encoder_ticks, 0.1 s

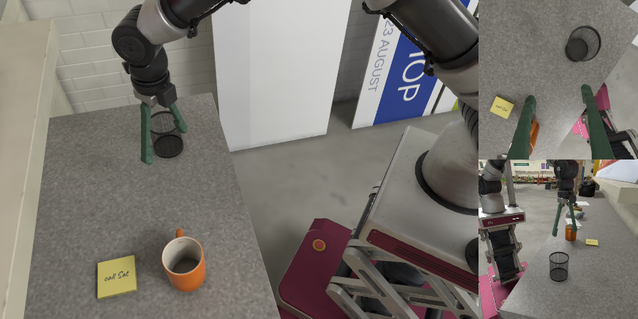R joints -26 45 -7 82 5 52 21, 603 222 936, 1 0 -100, -6 -100 0, 96. Torso joints 202. Camera 193 591 1516, 33 -55 -77, -86 -52 0
1757,2556,1972,2986,2109,2635,2291,96,202

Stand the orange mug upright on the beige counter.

1694,2532,1963,3038,2115,2610,2368,96,202
